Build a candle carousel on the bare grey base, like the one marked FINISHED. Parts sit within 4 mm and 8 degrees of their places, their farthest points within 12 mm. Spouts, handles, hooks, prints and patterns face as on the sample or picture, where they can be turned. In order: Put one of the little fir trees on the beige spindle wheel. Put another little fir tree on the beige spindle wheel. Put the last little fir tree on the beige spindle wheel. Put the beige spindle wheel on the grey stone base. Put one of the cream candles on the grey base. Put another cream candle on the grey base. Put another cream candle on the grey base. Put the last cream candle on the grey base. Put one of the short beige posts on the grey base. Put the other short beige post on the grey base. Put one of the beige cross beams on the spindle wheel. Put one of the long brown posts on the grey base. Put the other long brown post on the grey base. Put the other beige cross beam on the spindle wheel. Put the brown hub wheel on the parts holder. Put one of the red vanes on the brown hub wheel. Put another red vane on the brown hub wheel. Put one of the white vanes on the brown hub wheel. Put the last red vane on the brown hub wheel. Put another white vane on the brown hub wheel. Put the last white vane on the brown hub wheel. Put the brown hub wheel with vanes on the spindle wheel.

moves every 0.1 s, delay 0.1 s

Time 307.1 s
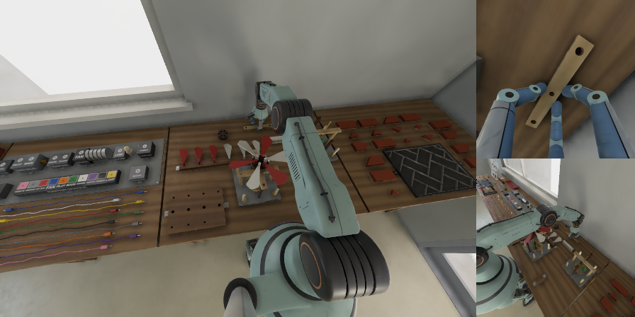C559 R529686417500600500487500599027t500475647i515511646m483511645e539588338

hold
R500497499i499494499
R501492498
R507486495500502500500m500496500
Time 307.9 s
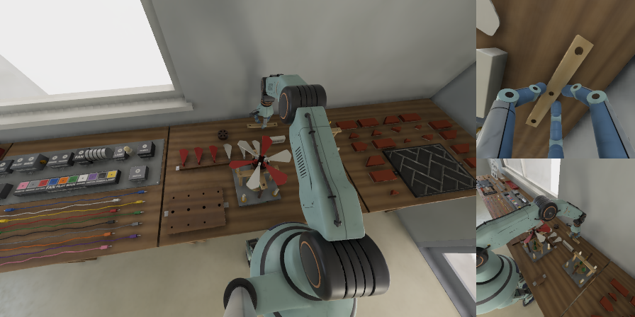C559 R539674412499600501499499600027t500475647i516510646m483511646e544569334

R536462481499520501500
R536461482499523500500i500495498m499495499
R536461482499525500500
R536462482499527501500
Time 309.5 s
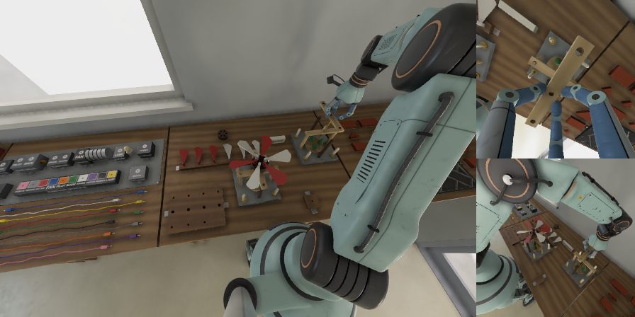C559 R606625378495600500598505519025t500475647i514511645m484511645e573528305

R516503492
R506503496500501499500
R502501499
hold
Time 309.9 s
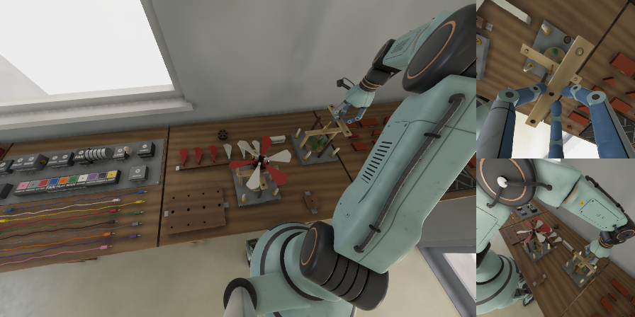C559 R612626374496600500599504514025t500475647i514511645m484511645e576528303

hold
R495503504499500500500
R491506507
R489508508499499500500
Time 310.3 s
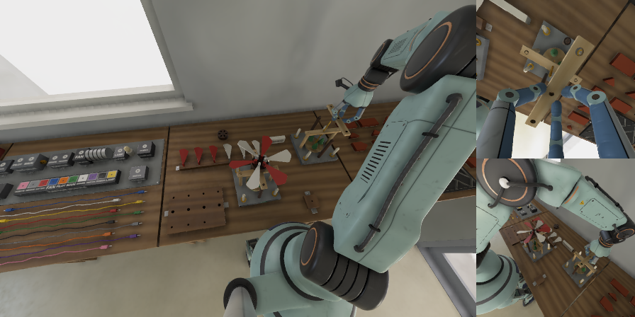C559 R610627376496600499599504514025t500475647i514511645m484511645e576529305

R490507508498499500500
R494505505
R498502502500500500500
hold
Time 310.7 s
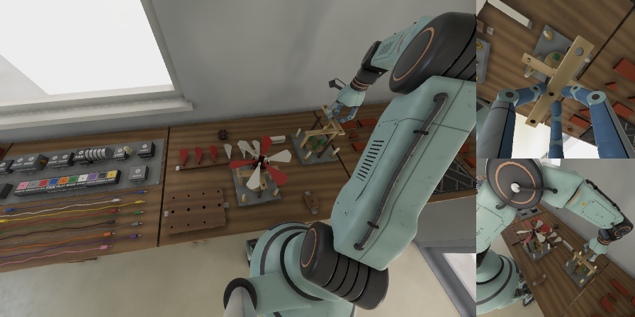C559 R607630378496600498599505515025t500475647i514511645m484511645e575531307

R500499499
hold
R501502500
R501505500
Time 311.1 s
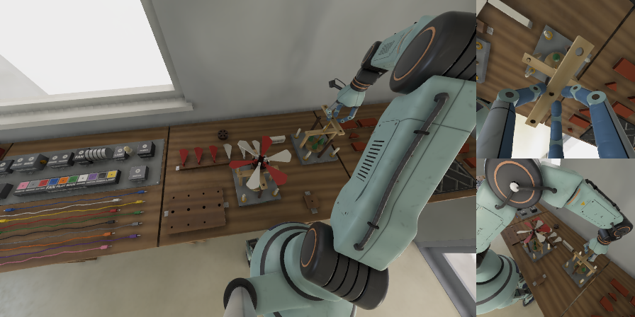C559 R607630378496600498599505515025t500475647i514511645m484511645e575531307

R500507500501500500500
R500508500
R500512500
R500516500
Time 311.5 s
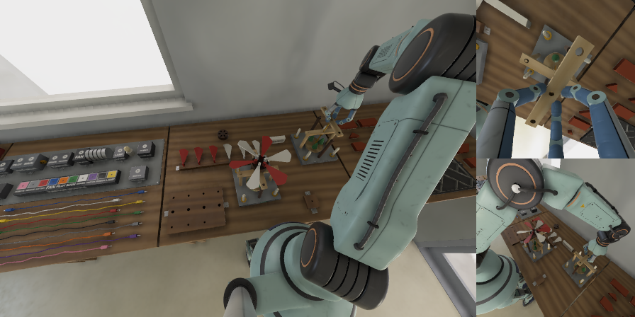C559 R607634378496600499599504515025t500475647i514511645m484511645e576532308

R500517501
R500514501
R500512500
R500510500
